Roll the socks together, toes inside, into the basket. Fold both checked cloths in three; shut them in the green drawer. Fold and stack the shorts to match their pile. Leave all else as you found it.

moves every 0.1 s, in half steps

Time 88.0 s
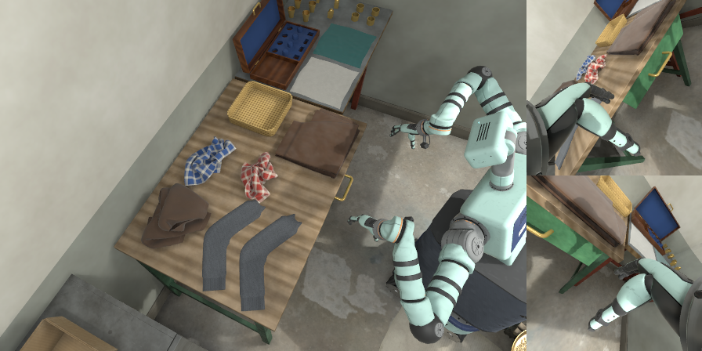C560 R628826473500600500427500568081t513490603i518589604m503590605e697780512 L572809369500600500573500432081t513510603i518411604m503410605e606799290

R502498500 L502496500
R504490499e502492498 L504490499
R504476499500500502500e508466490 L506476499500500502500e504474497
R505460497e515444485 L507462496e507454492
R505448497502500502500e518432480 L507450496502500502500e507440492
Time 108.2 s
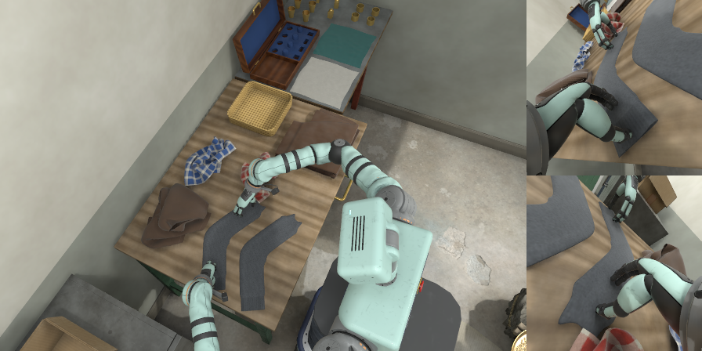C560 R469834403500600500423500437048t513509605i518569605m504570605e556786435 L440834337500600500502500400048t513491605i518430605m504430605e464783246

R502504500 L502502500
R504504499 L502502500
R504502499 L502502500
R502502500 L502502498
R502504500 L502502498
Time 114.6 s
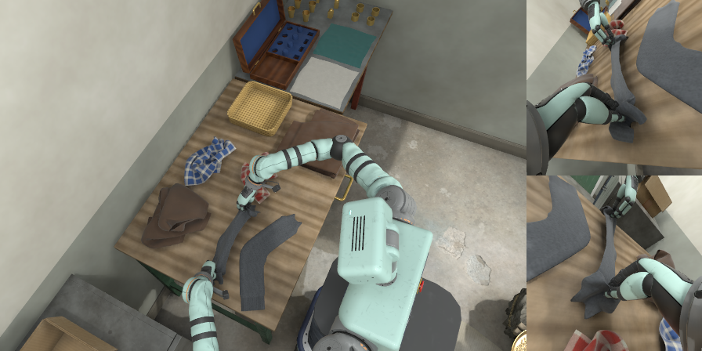C560 R470825401500600500423500437000t513537605i516548605m504544606e557781437 L442825337500600500502500400000t515464605i518451606m505456606e463778244

R524474479 L531474493
R529478473 L537478492
R531486473 L539486490
R530494475 L536494488
R530498477 L535498491500500498500
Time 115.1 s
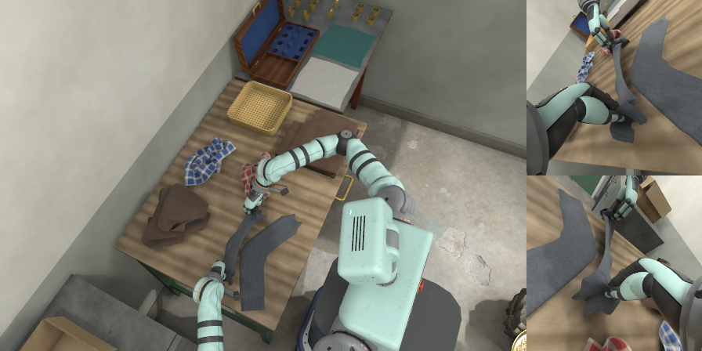C560 R477821395500600501423500437000t513537605i516548605m504544606e561778439 L452821335499600500502500400000t515464605i518451606m505456606e464775240

R532500475 L535500491
R530502477 L534502489
R528502480 L532502489
R523502483 L527502490
R518504486 L519504494
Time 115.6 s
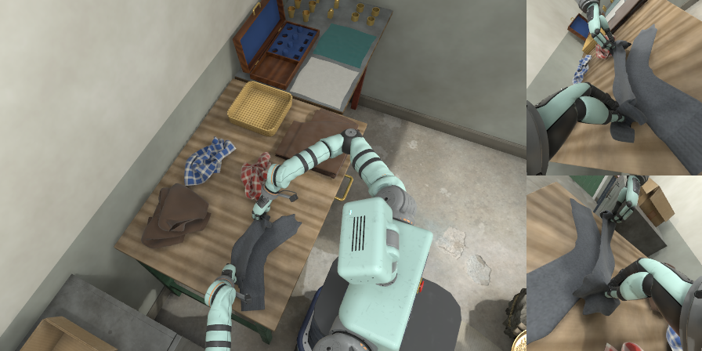C560 R485822389500600501423500437000t513537605i516548605m504544606e565778441 L460822332500600500502500400000t515464605i518451606m505456606e465775236

R511502492 L509502496
L504498499
hold
hold
hold
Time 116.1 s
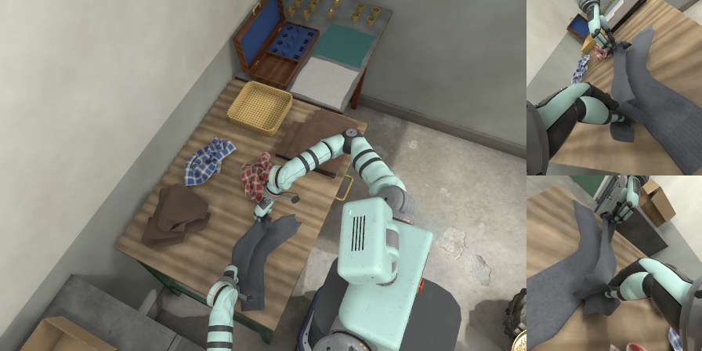C560 R486822388500600500423500437000t513537605i516548605m504544606e566778441 L461822332500600500502500400000t515464605i518451606m505457606e466775236

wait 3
R508498500 L505498493
R515500503 L508500488
R521500502 L511502483
R525502501 L512502479
R525506501 L514504479
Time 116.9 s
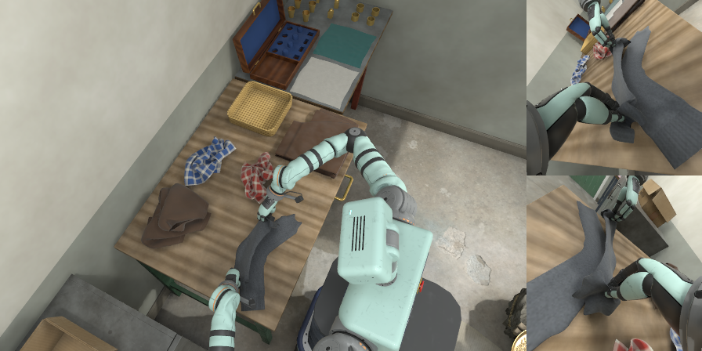C560 R490823389500600501423500437000t513537605i516548605m504544606e570778442 L463823329500600500502500400000t515464605i518451606m505456606e467775233

R524506499 L516506480
R524508497 L517508482
R522510495 L516510487
R519510492 L516512490
R514512491 L519514492
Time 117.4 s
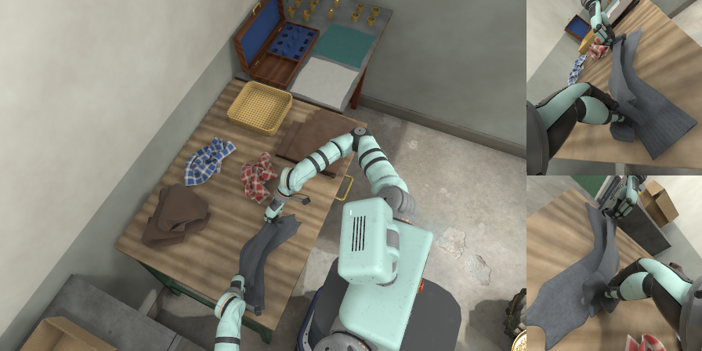C560 R495826388500600500423500437000t513537605i516548605m504544606e574779443 L467826325500600500502500400000t515464605i518451606m505456606e469775229

R512516487 L520514496
R511518483 L520516498
R511516483 L520516500
R511514483 L521514502
R509514484 L521514502
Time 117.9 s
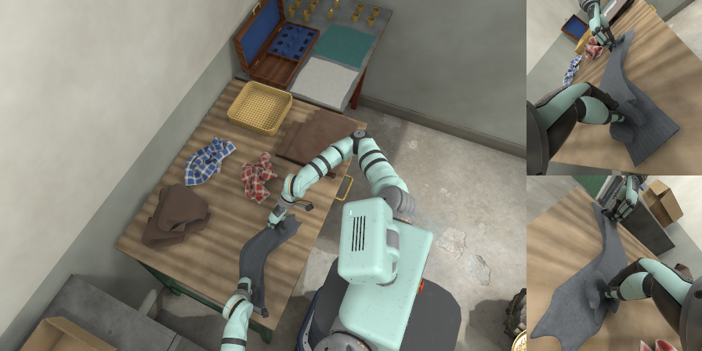C560 R498831384500600500423500437000t513537605i516548605m504544606e575782442 L472831325500600500502500400000t515464605i518451606m505457606e470779229

R509512484 L519512502
R507508484 L515508503
R504504489 L513504503
R503500493
hold
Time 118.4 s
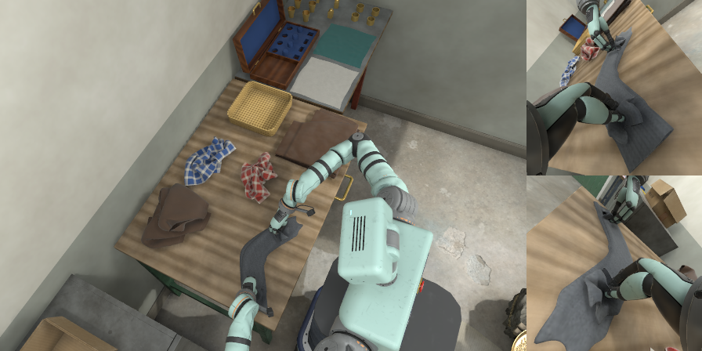C560 R499834381500600500423500437000t513537605i516548605m504544606e574785441 L475834325500600500502500400000t515464605i518451606m505457606e470782229

hold
R502498500
R504498501t503528485i500486493m500491495 L502500498t502471485i498518492m499509495
R505500503t501504497i501503500m499508500 L501500496t499495497i499500499m498492500
R507500503t500476500i501518501m499524501 L503500493t498522500i499480500m499476501
R507500503t500471500i501523501m499526501 L503500493t498532499i498476500m501473500
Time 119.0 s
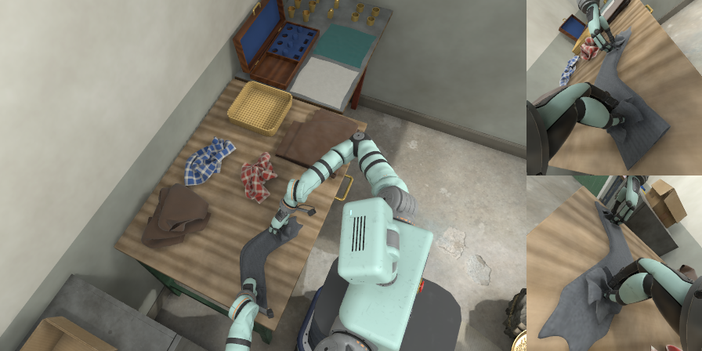C560 R500834382500600500423500437006t513534604i517553605m504552606e575785441 L475834325500600500502500400005t514466605i519447606m503449606e471782229

R507498503t500464499i501524500m500522499 L501498494t499533499i497473499m501477499
Rt500472496i501517499m500520497 L501498494t499526497i497481498m501480497
R505498503t500479496i502511499m500515497 L501498494t499510499i497487497m501485497
R507498503t500496499i501505499m500511498 L503498493t499501500i500499500m501489498
R507498503t500509502i500495501m500497501 L503498493t500496501i501505501m500501501
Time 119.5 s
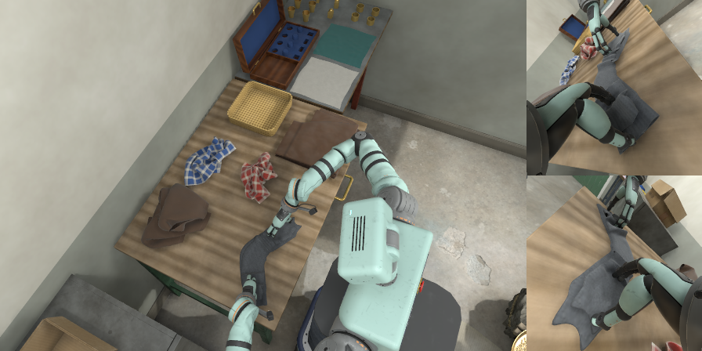C560 R501834383500600500423500437072t513496603i518579605m503582603e577784442 L475834323500600500502500400068t512499604i517419604m504417603e471781227

R507498503t500524502i499485500m500488501 L503496493i501507502m499506502
R507496503t501533498i499477499m500483500 L503496493m499507502
R507496503t502532495i499479497m500485499 L501498494
R505498503t501520495i500485497m500486499 L501498494m500502500
R505498503t500506498i500492499m500489500 L503498493m500502500
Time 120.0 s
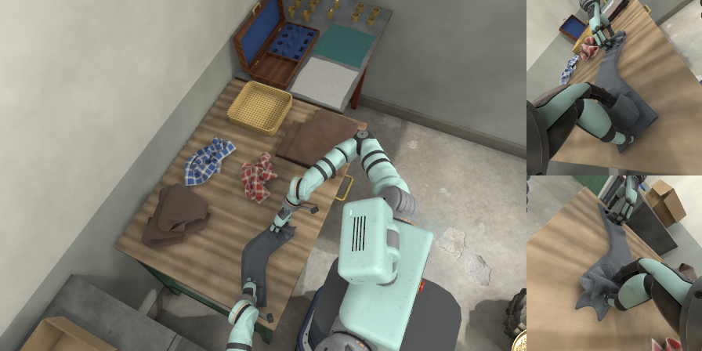C560 R502834384500600500423500437011t514533601i517553603m503560604e578784442 L475834321500600500502500400059t513496605i517425606m504424605e472780226

R507498503t499497501i500497500m500492500 L503498493
R507498503t499494502i500499501m500496501 L500498492
R507498505t499495502i500500501 L500498492
R507498505t500496502m500498501 L503498493i501500499m500501500
R507498503t500497501 L503498493
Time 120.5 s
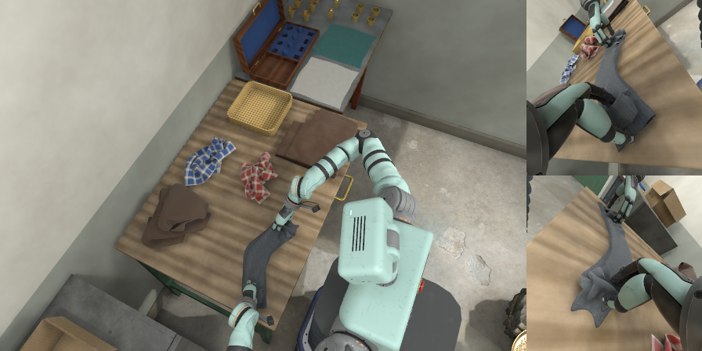C560 R504834385500600500423500437015t513526603i517553604m503555605e580783443 L476834319500600500502500400058t513496605i518425605m504425605e473779224

R507498503 L501498494i501501499
R507498503t500498501m500498500 L501496494
R507498503i500501501 L503496493
Li500500501
Li499500501
Ri500499500m500497499
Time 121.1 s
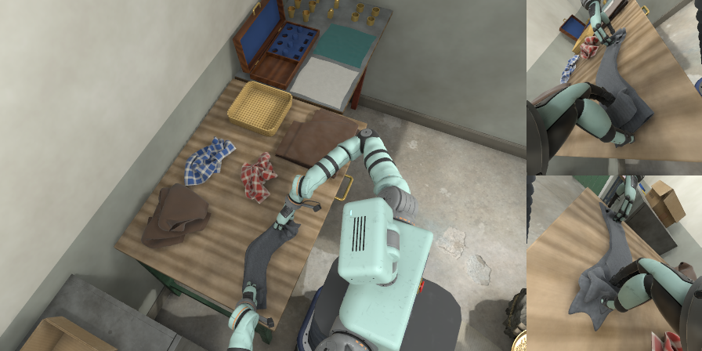C560 R505834385500600500423500437018t513524604i517553605m503555606e581782443 L475834318500600500502500400058t513496605i518425605m504425605e473778223

hold
hold
R502492500 L502492500
R502486500m500498500 L502486500
R502478500 L502480500
R502474500 L502474500
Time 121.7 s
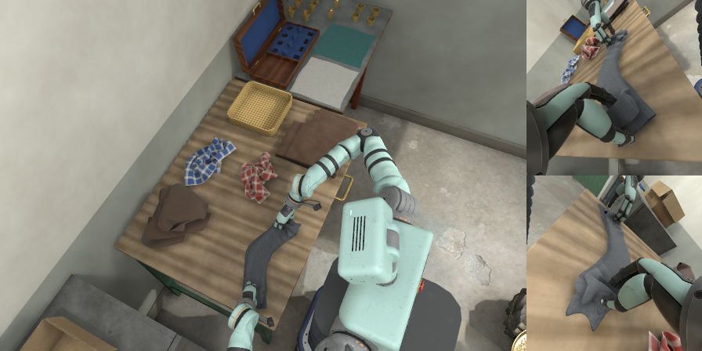C560 R505832386500600501423500437016t513524605i517552605m503552605e581780443 L476832318500600500502500400058t513496605i517425606m504426605e473777223

R502470500 L502470498
R502468500 L502468498m500499500
R504470501i501503500m500503500 L502466498
R507472503t500494500i501509500m500509500 L501468496
R509472504t500488500i500514500m500514500 L501468494
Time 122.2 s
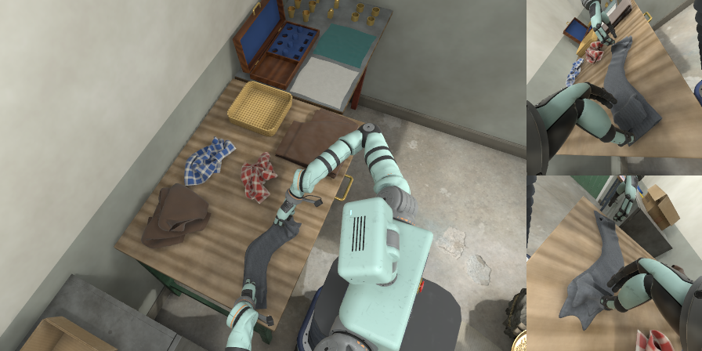C560 R505824386500600501423500437020t513523605i518555605m503555605e582775444 L475824318500600500502500400058t513496605i517425606m504425605e473771222

R511474506t500484500i500517500m500515500 L503468493
R511476506t500485500i500514500m500515500 L503470493
R512478508i500509500 L502472491
R509482506m500505500 L502478491
R509488504 L503482493
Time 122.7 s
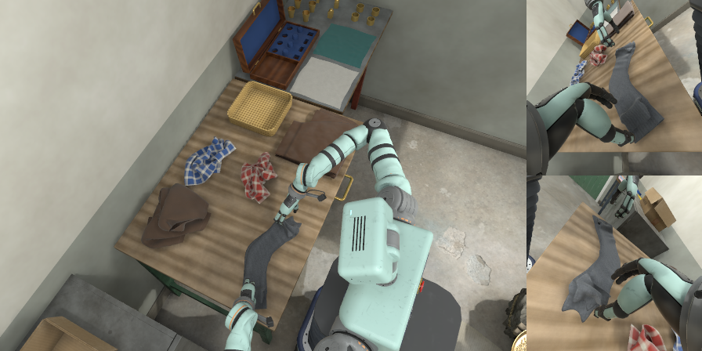C560 R508819388500600500423500437056t513505605i518574605m503574605e585770445 L476817316500600500502500400058t513496605i517425606m504425605e474765220

R507492503
hold
hold
R502504500t500502500i500498500m500498500 L502496500
R502510500t500508500i500492500m500492500
